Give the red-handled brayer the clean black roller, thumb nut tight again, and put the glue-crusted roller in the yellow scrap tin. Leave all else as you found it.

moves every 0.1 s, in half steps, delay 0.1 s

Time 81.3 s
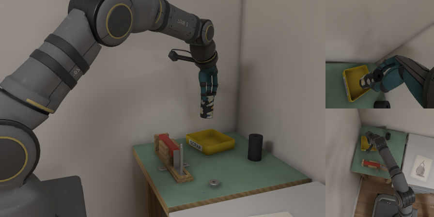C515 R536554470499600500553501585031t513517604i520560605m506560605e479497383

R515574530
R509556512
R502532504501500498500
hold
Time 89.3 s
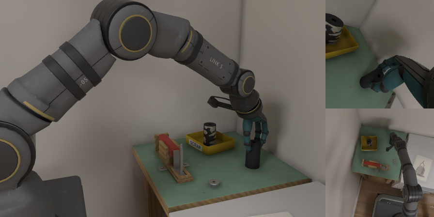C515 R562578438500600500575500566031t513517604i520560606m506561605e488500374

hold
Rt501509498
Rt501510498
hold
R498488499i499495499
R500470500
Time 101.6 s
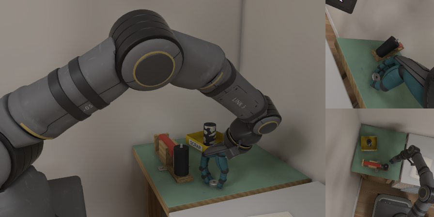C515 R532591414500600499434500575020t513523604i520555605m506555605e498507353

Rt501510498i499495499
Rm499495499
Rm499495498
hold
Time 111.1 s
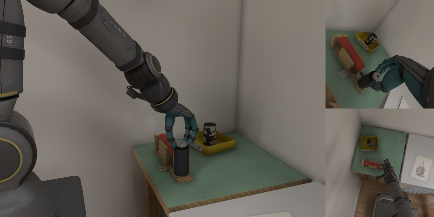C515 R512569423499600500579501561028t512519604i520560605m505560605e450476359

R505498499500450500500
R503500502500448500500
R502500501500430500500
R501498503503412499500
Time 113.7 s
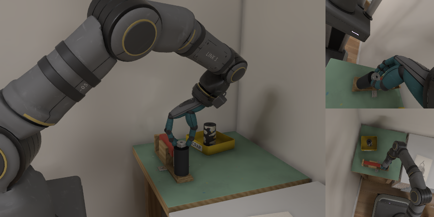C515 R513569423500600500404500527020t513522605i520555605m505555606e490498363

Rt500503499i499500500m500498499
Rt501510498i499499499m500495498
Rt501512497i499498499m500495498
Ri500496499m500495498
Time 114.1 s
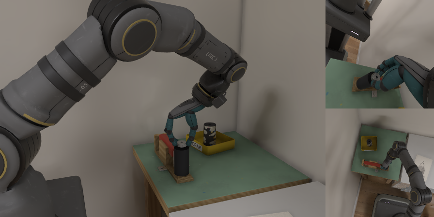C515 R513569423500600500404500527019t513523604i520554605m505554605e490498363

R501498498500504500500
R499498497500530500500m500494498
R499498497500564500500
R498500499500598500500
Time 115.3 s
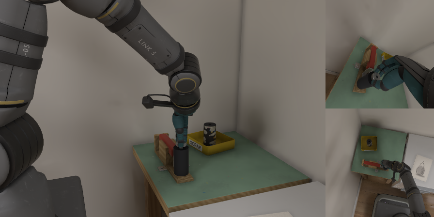C515 R513569423499600499528501596017t512524604i521554605m505554605e459478356

R501500498501588498500
R500498500501566498500i498493499m500493498
R502500501501554498500
R500498500501550498500
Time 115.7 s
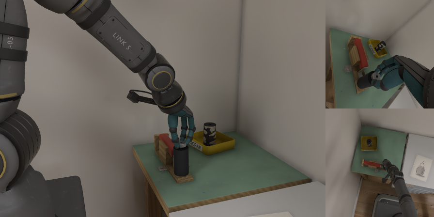C515 R513569423500600499566501575017t513524604i520554605m505554605e451476358

R500500500502548501500
R500500500500554500500
R503500499500564500500
R504500500501574498500
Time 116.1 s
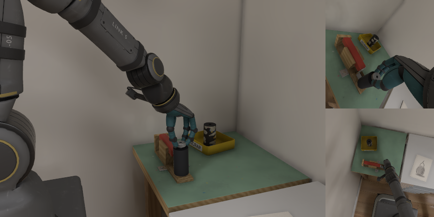C515 R512569423499600500585501553017t512524604i520554606m505554605e450476359

R504498500501582498500
R504500500499600497500
R504500500498620499500e536516556
R503500499498634499500
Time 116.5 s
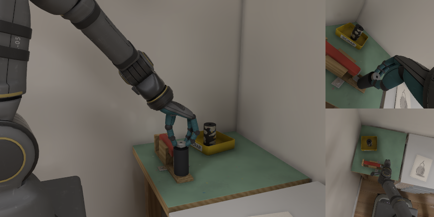C515 R513569423499600500600501505017t512524604i520554606m505554605e453477364

R501500498498642499500
R501500498498644499500
R499500497498646499500
R499500497499644502500
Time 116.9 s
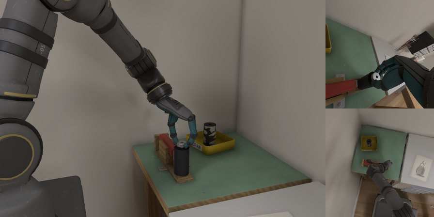C515 R513569423500600501575500434017t512524604i520554606m505554605e461483377

R499500497499642502500
R499500497499632502500
R499500497499616502500t502510497i499495498m500495498
R499500497499580502500t501503499i500499499m500498499
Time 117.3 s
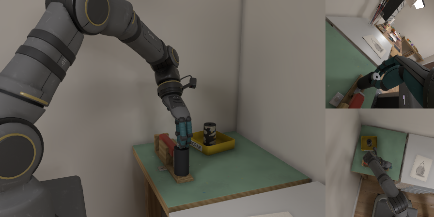C515 R513569423501600500510500401018t512523604i520554605m505554605e470493387

Rt500499500i500501500m500501500
Rt500499500i500502500m500502500
Rt500499500i500502500m500502500
Rt500498500i500503500m500502500
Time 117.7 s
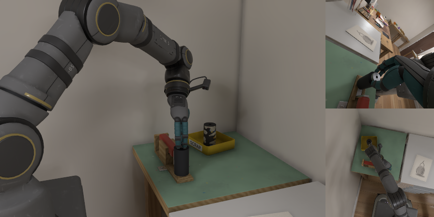C515 R513569423500600500491500400022t512521604i520556605m505556605e472495388

Rt501496500i500505500m500505500
Rm500504500
Rt501498500
R500498500500502500500
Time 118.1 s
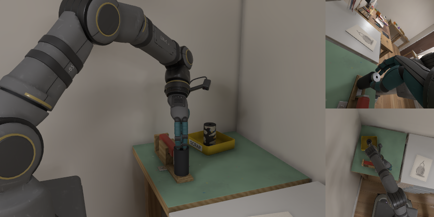C515 R513569423500600500491500400029t513518604i520560605m505560606e472495388

R500498500500496500500
R500500500500468500500
R499500497502434501500
R499498497500398500500
R499498497500376500500e454444448
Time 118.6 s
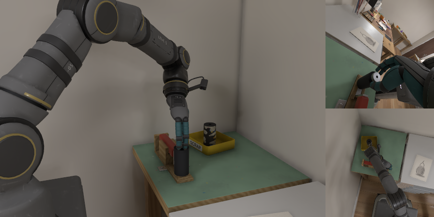C515 R513569423500600500511500401030t513518604i520560605m505560606e469492386

R501498498500364500500
R501498498500360500500
R501498498500358500500
R499498497500358500500
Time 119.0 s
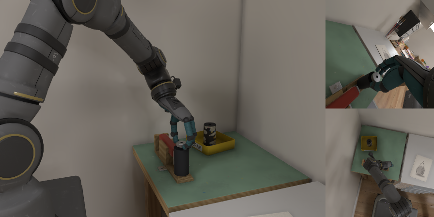C515 R513569423500600500575500434030t513518604i520561605m505560606e461482375

R499498497500356500500
R498498499500360500500
R499498497501378498500
R499500497502398501500
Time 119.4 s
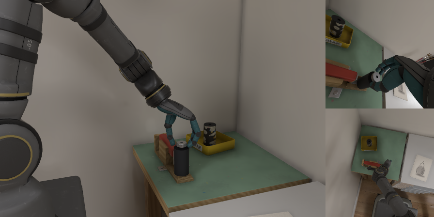C515 R513569423500600499600501506030t513518604i520561605m505560606e452477364

R501500498502414501500
R502500501502424501500
R504498500503434499500
R505498499503442499500
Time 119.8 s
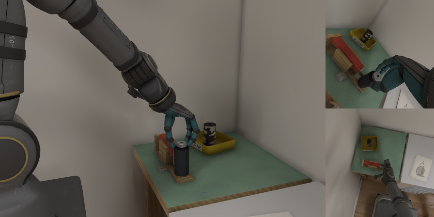C515 R512569423499600499585501552030t513518604i520561605m505560606e450476360

R505498499501448498500
R505498499501450498500
R502498501500450500500
R502498501500438500500
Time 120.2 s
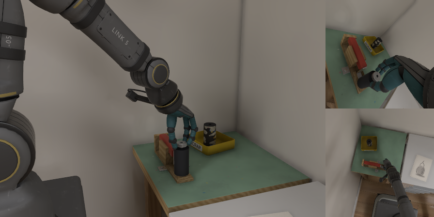C515 R513569423500600499567501574030t513518604i520561605m505560606e451476359

R501498503502420501500
R503498502503400499500
R502498504504380500500e585522490
R502498501503368499500
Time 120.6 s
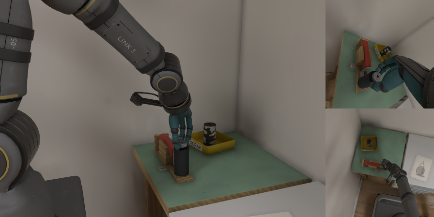C515 R513569423500600499530501596030t513518604i520561605m505560606e459478358

R503498499502360501500
R502498497502358501500
R502500497500356500500
R502500497500360500500
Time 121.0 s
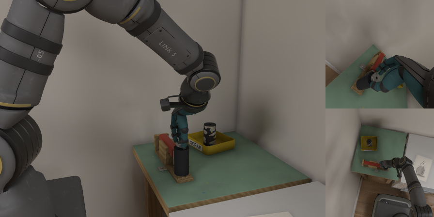C515 R513569424500600500464500593030t513518604i520561605m505560606e472483358

R502502497500368500500
R502502497499386502500
R502502497497420501500
hold
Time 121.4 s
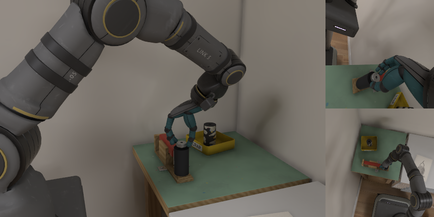C515 R513569423500600501408499539030t513518604i520561605m505560606e487495365

hold
hold
hold
Rt500502500i500498500m500498500
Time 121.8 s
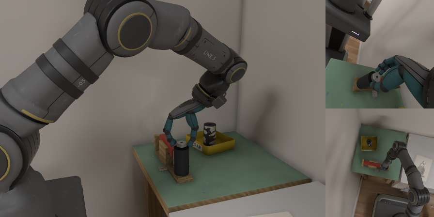C515 R513569423500600500404500527028t513519604i520560605m505559605e488497366

Rt500505499m500497499
R500498500t500503500m500497500
Rt500504500i500495500m500495500
hold
Rt500499500i500495500m500495500
Ri500495500m500499500
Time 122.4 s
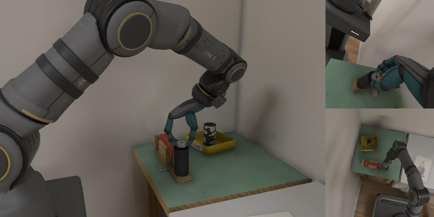C515 R513569423500600500404500527021t513522604i520556605m505555606e488497366

Rt500505499i500498499m500498499
Rt501512497i499498499m500497498
Rt501514497i499497499m500495498
R499498497500506500500t501510498i499497499m500496498
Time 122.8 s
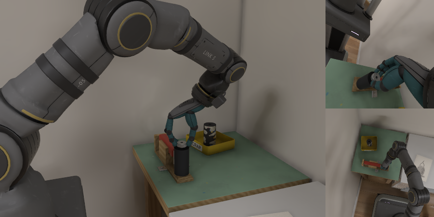C515 R513569423500600500404500527019t513522604i520555605m505554605e488497366

R499498497500532500500i499495499m500495498
R499498497500566500500
R501498498500602500500
R501498498500624500500t501510498
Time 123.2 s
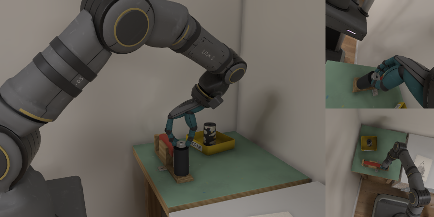C515 R513569423500600499411500546019t512523604i520554605m506554605e485492362

R501498498500636500500t502512497m499494498
R501500498501642498500t502513496i499494498
R499500497501644498500
R499500497501642498500m500494498
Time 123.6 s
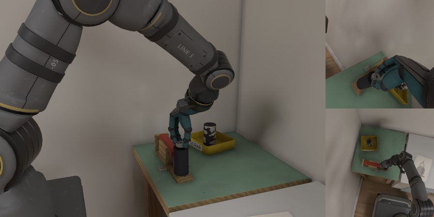C515 R513569424500600499465501594018t512523604i520554605m505554605e470482357

R500500496500634500500
R502500497500622500500
R502500497500606500500
R501498498501584498500
